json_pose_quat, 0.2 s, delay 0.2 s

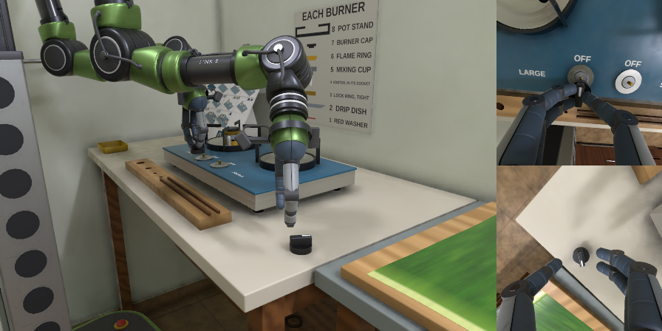R 170 -617 897, 0 0 -100, 71 70 0, 50, tips 0 -34 145, 12 33 147, -12 33 147. L 297 -189 928, 0 0 -100, -18 -98 0, 7, tips 0 12 145, 12 -11 146, -12 -12 146. Base. Camera -264 -991 1131, 65 71 -27, 73 -69 -3
{"right": {"position": [0.170, -0.617, 0.897], "rotation": [0.002, -0.385, -0.923, -0.001], "gripper": 0.050, "thumb": [0.000, -0.034, 0.145], "index": [0.012, 0.033, 0.147], "middle": [-0.012, 0.033, 0.147]}, "left": {"position": [0.297, -0.189, 0.928], "rotation": [0.002, -0.996, 0.092, -0.001], "gripper": 0.007, "thumb": [0.000, 0.012, 0.145], "index": [0.012, -0.011, 0.146], "middle": [-0.012, -0.012, 0.146]}, "base": [0.000, 0.000, 0.000]}

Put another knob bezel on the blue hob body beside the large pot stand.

{"right": {"position": [0.170, -0.618, 0.897], "gripper": 0.051}, "left": {"position": [0.307, -0.191, 0.928], "rotation": [0.002, -0.996, 0.088, -0.001], "gripper": 0.000, "thumb": [0.000, -0.001, 0.139], "index": [0.012, 0.001, 0.141], "middle": [-0.012, -0.001, 0.142]}}
